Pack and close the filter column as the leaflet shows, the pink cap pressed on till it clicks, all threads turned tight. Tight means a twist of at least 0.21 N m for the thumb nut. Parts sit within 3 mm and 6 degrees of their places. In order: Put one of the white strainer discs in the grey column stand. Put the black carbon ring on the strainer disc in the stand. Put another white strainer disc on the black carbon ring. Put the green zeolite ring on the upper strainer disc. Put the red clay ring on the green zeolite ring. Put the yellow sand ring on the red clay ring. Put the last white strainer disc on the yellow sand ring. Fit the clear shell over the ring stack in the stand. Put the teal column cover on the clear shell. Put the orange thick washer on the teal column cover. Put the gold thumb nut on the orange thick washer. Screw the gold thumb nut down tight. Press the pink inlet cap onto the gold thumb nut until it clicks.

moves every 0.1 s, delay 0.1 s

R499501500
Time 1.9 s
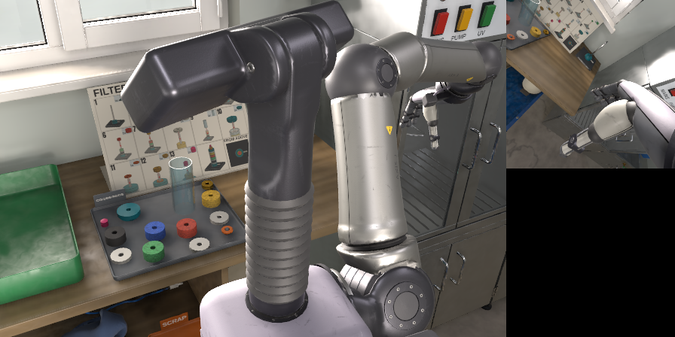C532 R581619482500600500465500594081t513490603i518589604m503590605r489590602e535564415

B501497503
B505491511
R500501500 B511482521
B517472532
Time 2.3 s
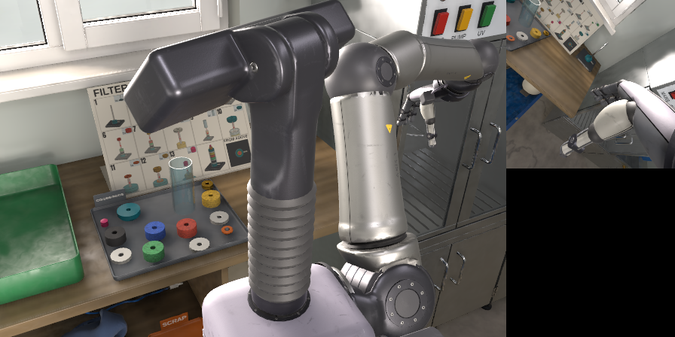C532 R578619489500600500462500592081t513490603i518589604m503590605r489590602e536564419

B522464542
B527457551
B531451558
B535446563
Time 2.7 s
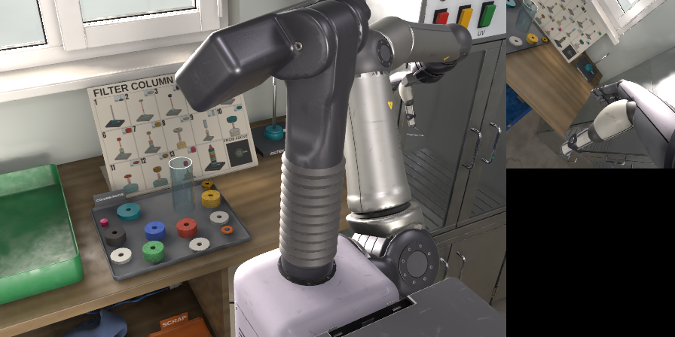C532 R571619511500600500450500587081t513490603i518589604m503590605r489590602e538564438

B537443567
B538442570
B538442570
B538443569
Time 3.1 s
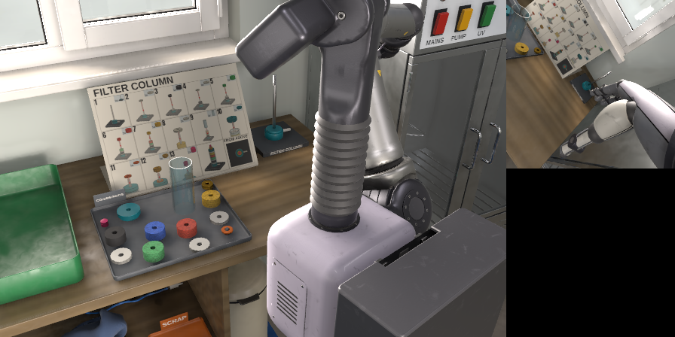C532 R551619548500600500432500573081t513490603i518589604m503590605r489590602e535564465

B536445565
B533449561
B529454554
B524461546
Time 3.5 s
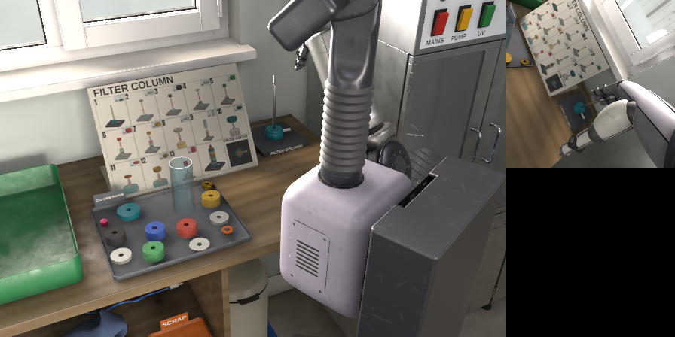C532 R533620570500600500421500562081t513490603i518589604m503590605r489590602e529564489

B519469536
B513478526
B508487516
hold
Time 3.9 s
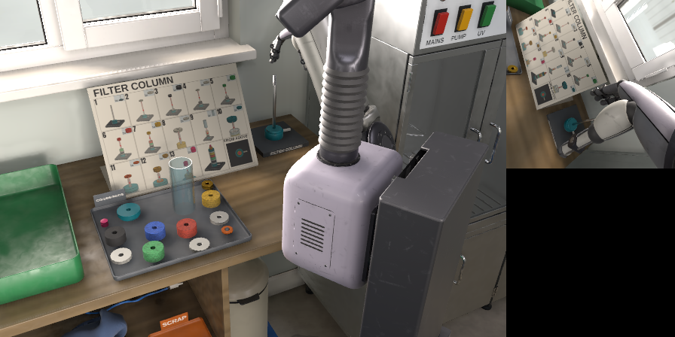C532 R521619581500600500417500555081t513490603i518589604m503590605r489590602e524564499

hold
hold
hold
hold
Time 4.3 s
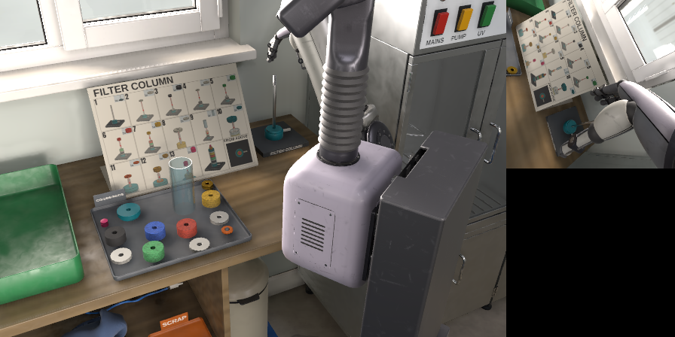C532 R521619580500600500416500555081t513490603i518589604m503590605r489590602e524564499

hold
hold
hold
Rm500497500
Ri498500500m500480498r500487501
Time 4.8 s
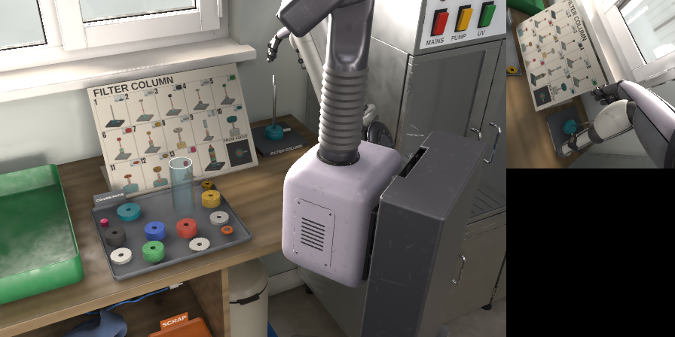C532 R521619580500600500417500555081t513490603i518589604m503590605r489590602e524564499

Ri496500500m501457483r500463494
Ri496500500m502453463r502448471
Ri497500500m501471463r502459456
Rm501489477r502483464
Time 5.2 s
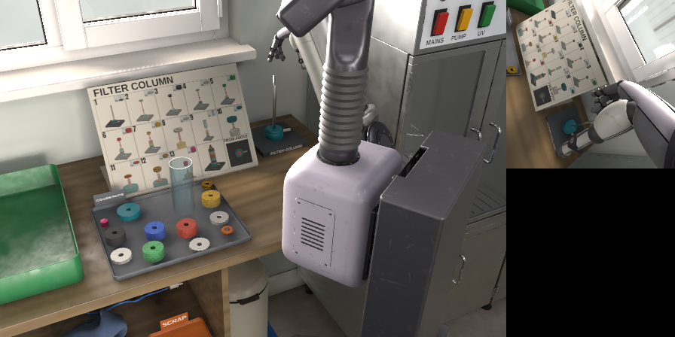C532 R521619580500600500417500555062t513490603i514589604m505539573r491537576e524564499

Rr501496483
Rm500499495r500499494
Rr500500496
R497504499500499501500
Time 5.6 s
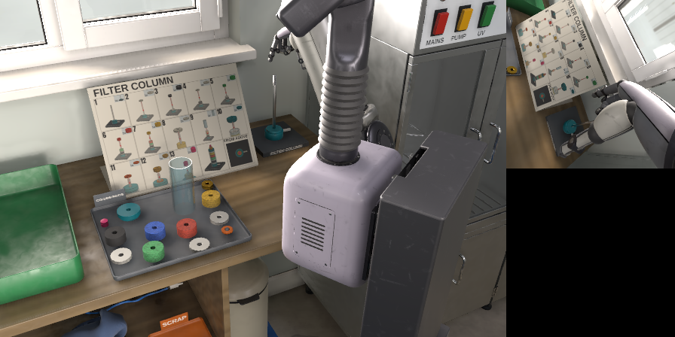C532 R521619580500600500416500555061t513489603i513589604m505537564r492533558e524564499

R490513499500498504500
R478529498499496508500e500504509
R464547495499494514500e500507514
R451565490498494518500e499510520
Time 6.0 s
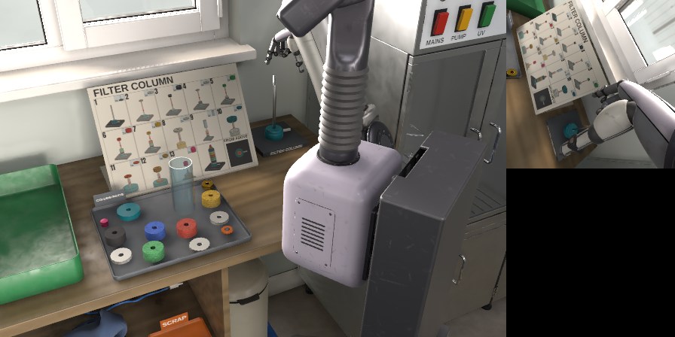C532 R517624580495600500415496553061t513489603i513589604m505537562r491534556e525565501

R443579480497496521500e501512524
R440587468495500521500
R443591454492505518500e503516528
R449591439489508513500e503517528
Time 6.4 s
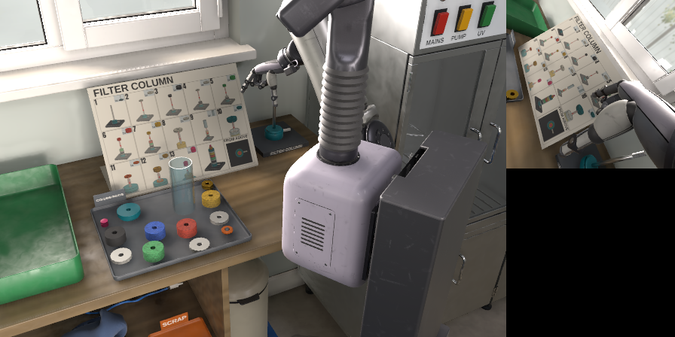C532 R498649574472596496416478550061t513489603i513589604m505537562r491534556e525569510

R459587425486510506500e504518527
R469578414484509500500e505517525
R480565408483507495500e505516522
R489550410483503492500e506514519
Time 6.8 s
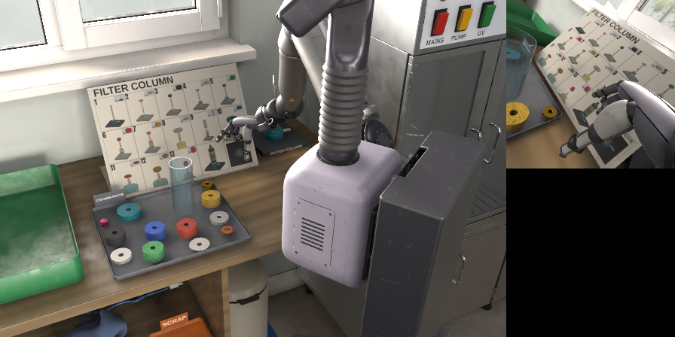C532 R483679547464592483424482562061t513489603i513589604m505537562r491534556e526575518

R496537420484501491500e505512516
R499524437487499492500e505509512
R501514458e504506508
R501506478495499497500e503503504
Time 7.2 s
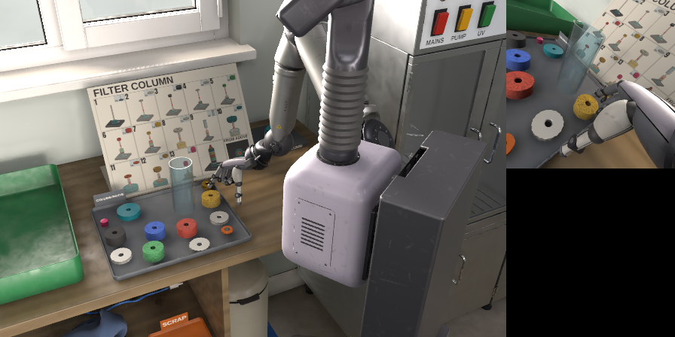C532 R481688526471591470424497565061t513489603i513589604m505537562r491534556e527578522

R500503491498499499500e502501502
hold
hold
hold
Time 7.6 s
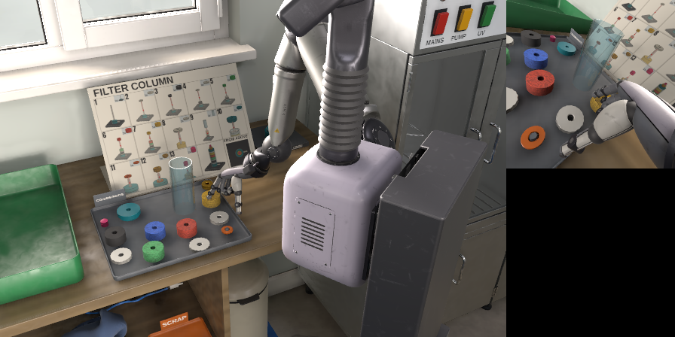C532 R481689522473591467423500564060t513490603i513589604m505537562r491534556e528579523

hold
Rt500501500
R500502499t500509501i500492501
R499503498t500509501i500489501
R498505497t500508501i500492501e489502496
R497507496t500506500i500494500e485503494
R497508496t500502500e484504494
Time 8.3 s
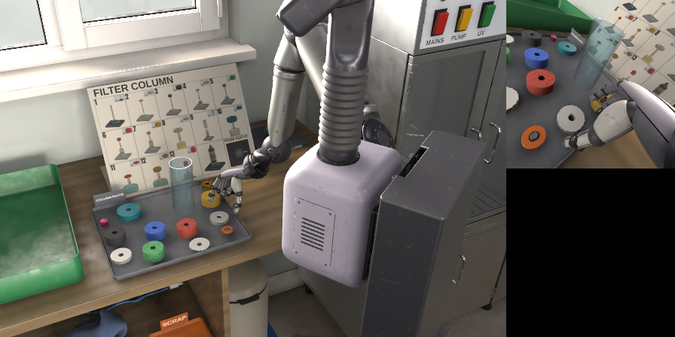C532 R481690522473591467423500564046t513499605i513579605m505537562r491534556e525579522

R497508496t500513501i500486501m500500499r500500498e485505494
R497507497t500505500i500495500m501500500r500500499e486504495
R498507497t500501500i500502500m500500501e487505495
R498507497m500500501r500500501e487505495
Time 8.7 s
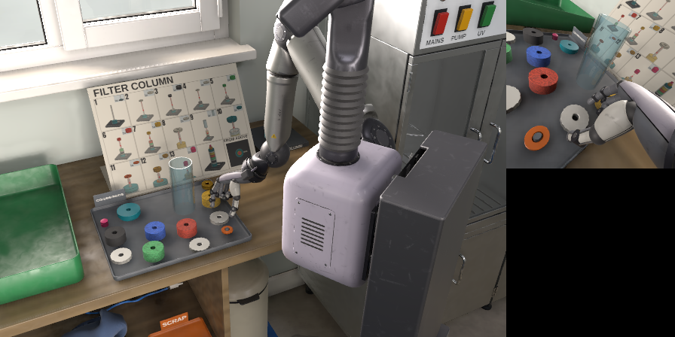C532 R480692521473591467423500564033t513507605i513569606m505537562r491534555e520581520

R498508497e487506495
R498508497e488506496
R498509497e489507497
R499509498
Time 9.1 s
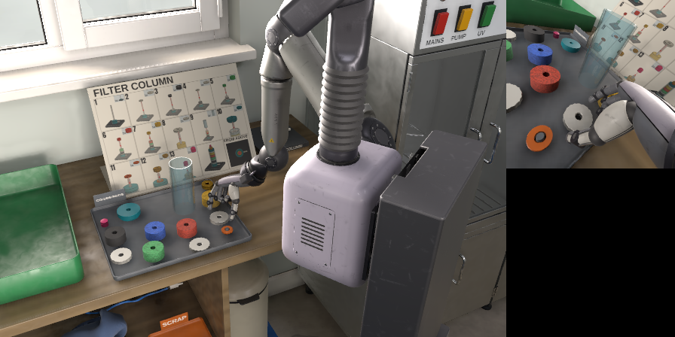C532 R479694520473591467423500564039t513504605i513575606m505537562r491534556e516583519

R500509499
R500508499
R500508499
R500501499
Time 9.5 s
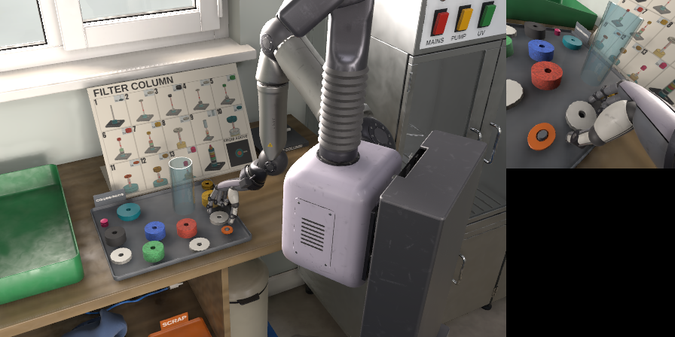C532 R479696520473591467423500564040t513503605i513575606m505537562r491534556e515585520

Rt499500500
hold
Rt499500500
hold
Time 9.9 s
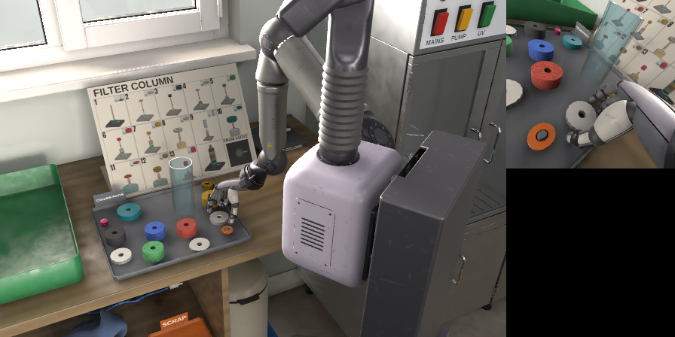C532 R479696520473591467423500564040t513504605i513575606m505537562r491534556e515585519

hold
Rt500504500i500496500
Rt500507500i500493500
Rt500504500i500496500m500500499r500500499
Rt500510500i500492500m500500497r500500498
Rt501516499i501486499
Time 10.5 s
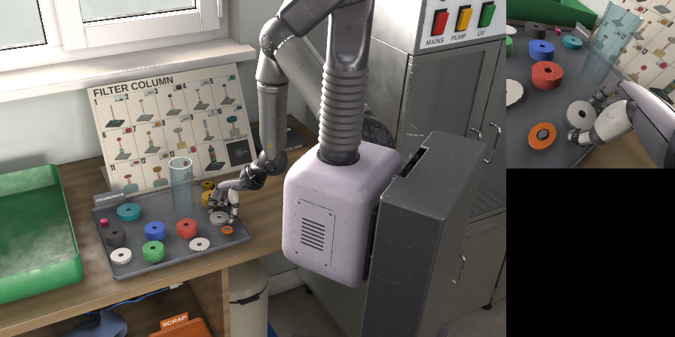C532 R479696520473591467423500564033t513507605i513569606m505537561r491534555e515585519

Rt500516498m500500497r500500498
R499500500t500516498i501486498m500500497r500500498
R500492503i501486497r500500498
R501483508i501485497m500500497r500500498
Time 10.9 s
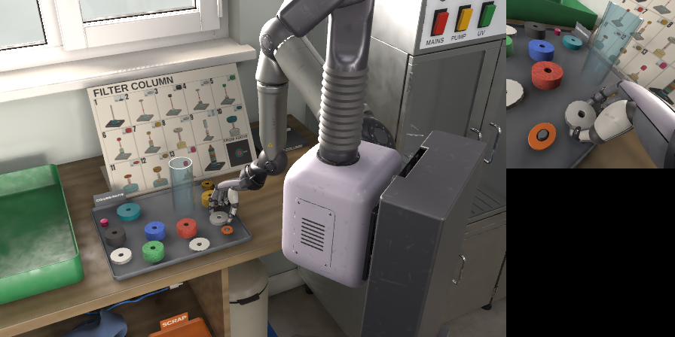C532 R479696520473591467423500564027t513512605i513566606m505537558r491534553e515584519

R503472521r500500498
R505465533e547472505
R508460546t501516498i501486498m500500498r500500498
R511459553
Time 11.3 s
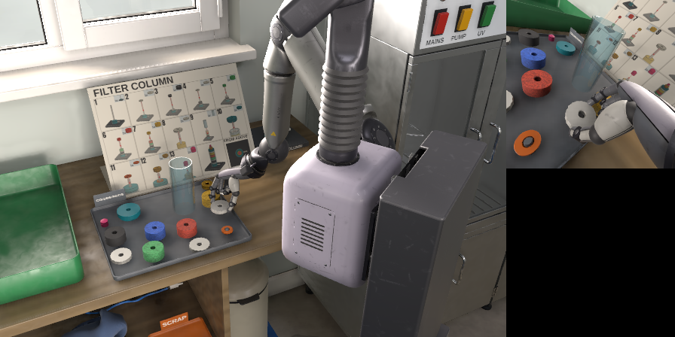C532 R480687527473591467423500564027t513511605i513565605m505537556r491534550e528576520

R514460556
R516462557500501500500m500501498r500501498e556491506
R518464557501505500500e529488494
R519467554501510499500
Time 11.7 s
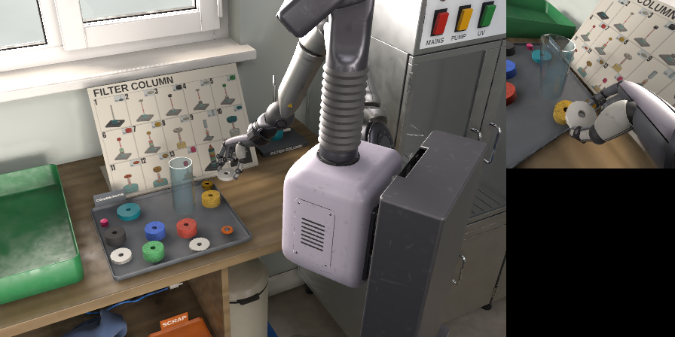C532 R486672547472590468424499565027t513512605i512566605m505538553r491535548e547572522

R517470546500516499500
R516474540500520499500
R516477536500523500500e496488482
R515479533500524500500e486488480
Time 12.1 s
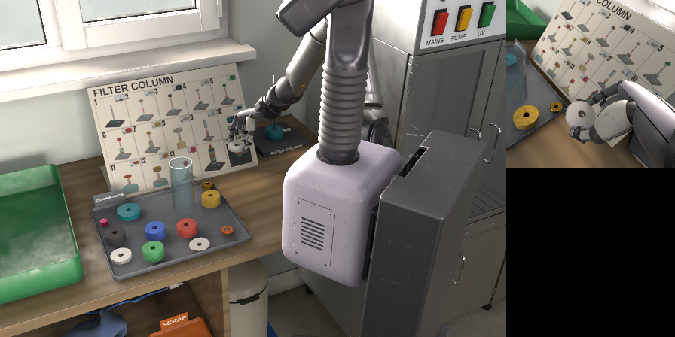C532 R491664560468591473436500576027t513512605i512566605m505538553r491535548e547567516

R514481530500525500500t501514498i502486498r500501499e478489478
R513482528500525500500e475490478
R513483527501524500500e479492481
R514483526501524500500e478494482
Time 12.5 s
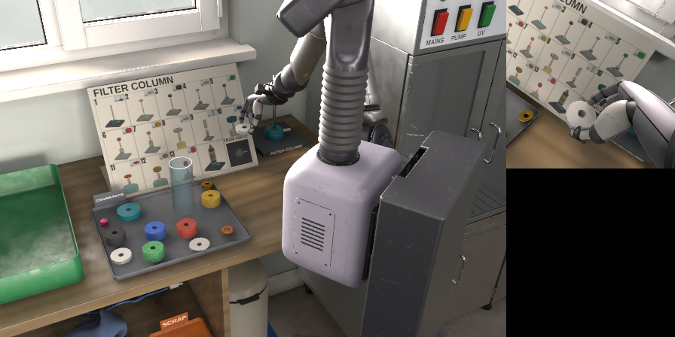C532 R496657570461590482459500591028t513512605i513566605m505538553r491536547e540564510

R514483526501524500500e477496483
R513483525500524500500e480498484
R514484525500524500500e484499487
R514484526500525500500e482501488
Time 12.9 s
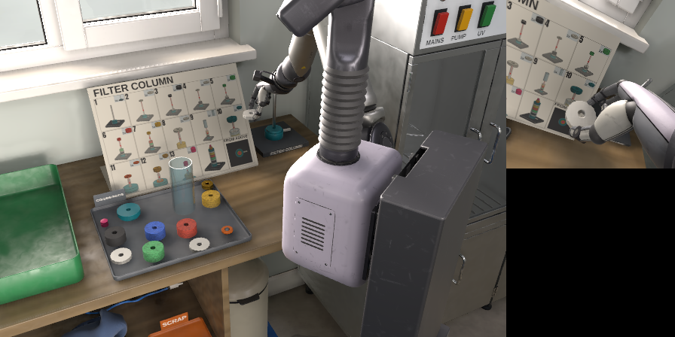C532 R501652579458591493485500599028t513512605i513566605m505538553r491536547e533563505

R516484527500525500500e479502490
R516483527500524499500
R517483529500524499500
R519482531501524500500
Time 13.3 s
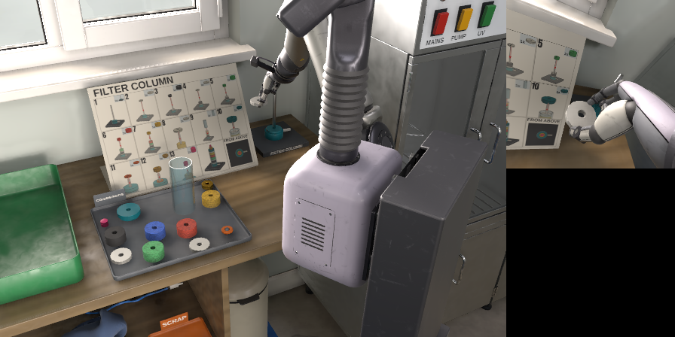C532 R506646588458591505512501599028t513512605i513566605m505538553r491536547e525565502

R521481534501525500500
R522480536501523500500
R520483534500516500500
R517488529t501515497
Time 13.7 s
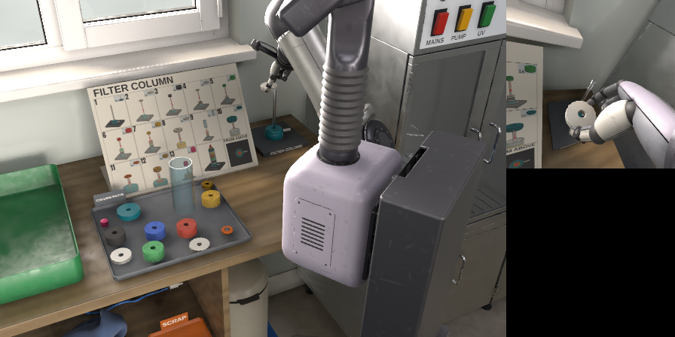C532 R514639601461591516539500592028t513512605i513566605m505538553r491536547e514572504

R512493519
hold
hold
hold
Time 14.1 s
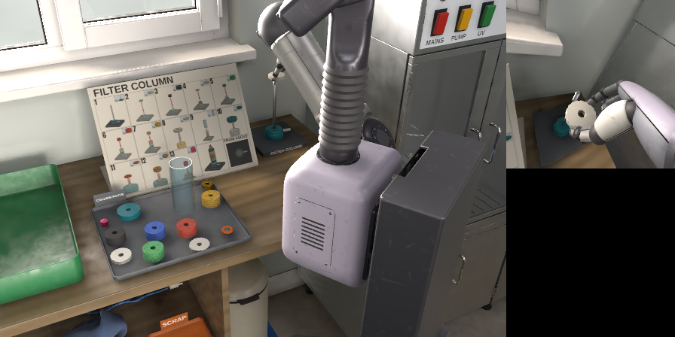C532 R518637606461591517542501591027t513512604i513566605m505538553r491536547e514574507

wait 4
R499501499
hold
hold
R499500509
R498498520
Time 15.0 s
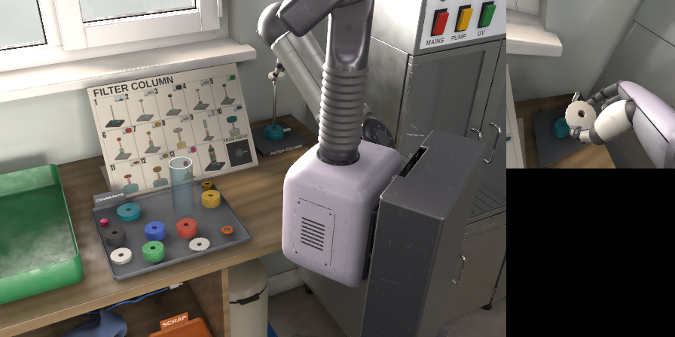C532 R517637607461591517542500591027t513512604i513566605m505538553r491536547e514575507

R497499531
R496501535
R497507531
R498512524e500521521
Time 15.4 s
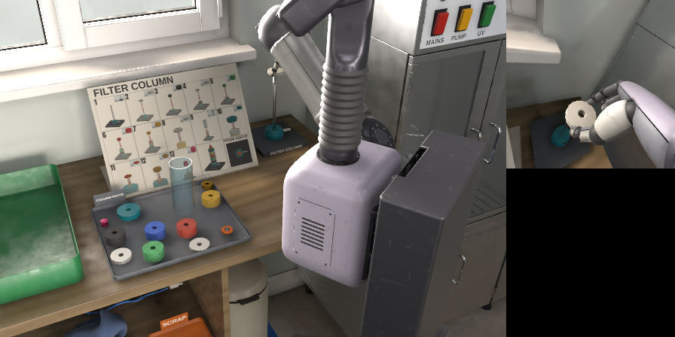C532 R517637616462591517542501591027t513512604i513566605m505538553r491536547e515581516

R499515514e499516514
R499516507e499511508
R500518502
R500522500
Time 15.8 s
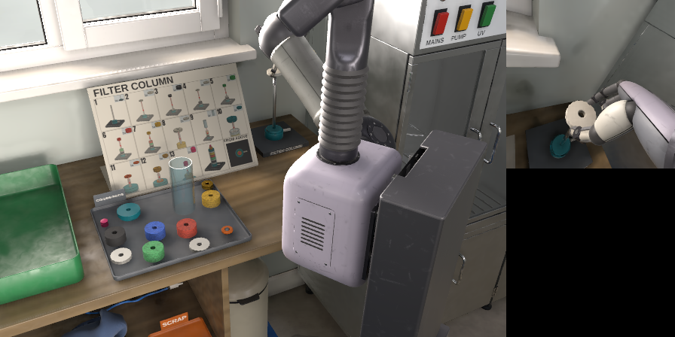C532 R517642621462591517542500591027t513512604i513566605m505538553r491536547e515585520

R500535499
R500547499
R500557499t502515498
R500562499
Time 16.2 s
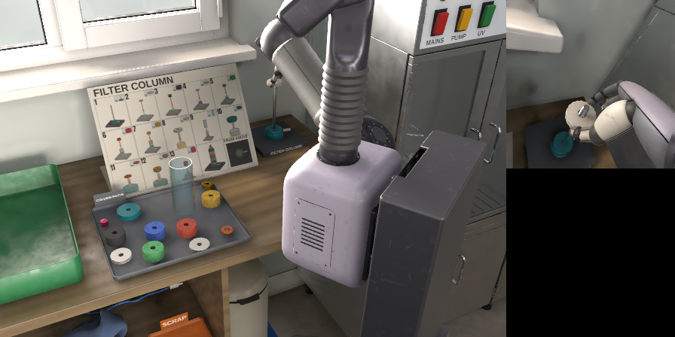C532 R517653621461591517542500591027t513512604i513566605m505538553r491536547e516588523

R500563499e516517522
R500563499
R500559499e541514529
R500551498e566512534
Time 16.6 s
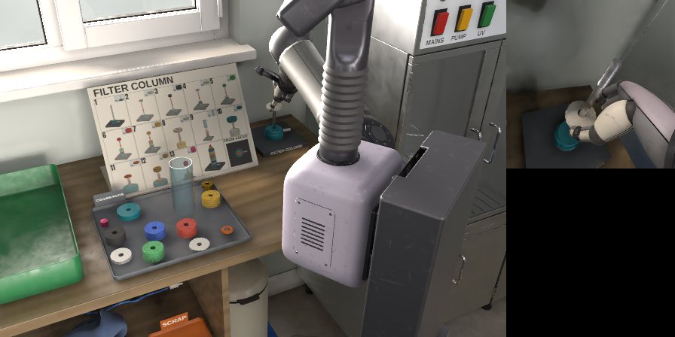C532 R517673621462591517542500591027t513512604i513566605m505538553r491536547e524594531

R500536499e563511528
R500522499
R499510500501500500500
R498504499
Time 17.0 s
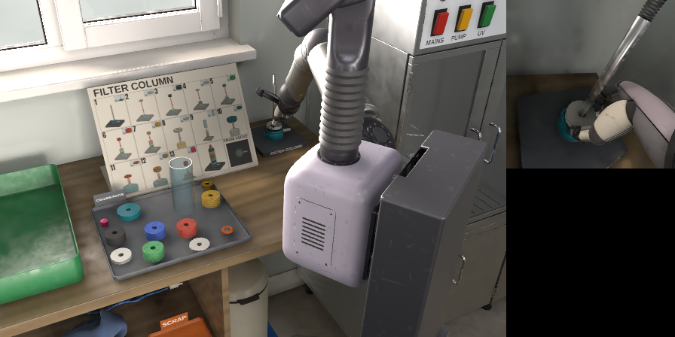C532 R517686621462591517542500591027t514512604i513566605m505538553r491536547e540597538

hold
hold
hold
Rt501511499i501489499
